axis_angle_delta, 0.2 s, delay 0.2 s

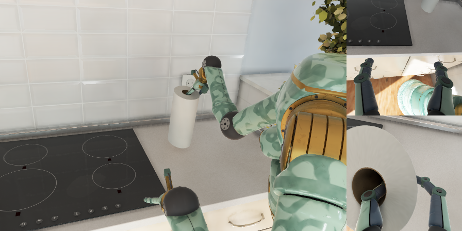R 430 -440 235, 43 -23 -88, -49 -87 -1, 21, tips 0 -16 96, 0 16 95. L 298 57 170, 46 -68 -58, -80 -60 8, 83, tips 0 50 96, 0 -49 97. Camera 82 574 640, 35 -84 -41, -91 -41 7

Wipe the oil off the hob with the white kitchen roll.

right position: -0.6 -5.0 -1.9; rotation: 0.48 0.66 -0.57 9.1; gripper: 0.6; thumb: 0.0 2.8 -1.7; index: 0.0 -3.7 -2.9
left position: 0.0 -0.1 0.0
